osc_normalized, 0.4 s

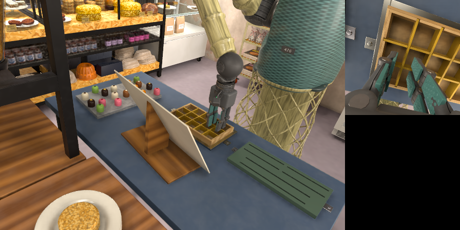R 680 -57 42, 0 0 -100, -12 -99 0, 30. Camera 1456 272 586, -69 -48 -54, -61 78 10

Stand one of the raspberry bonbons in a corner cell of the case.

[-0.031, -0.261, 0.256, 0.000, 0.000, 0.000, 0.46]
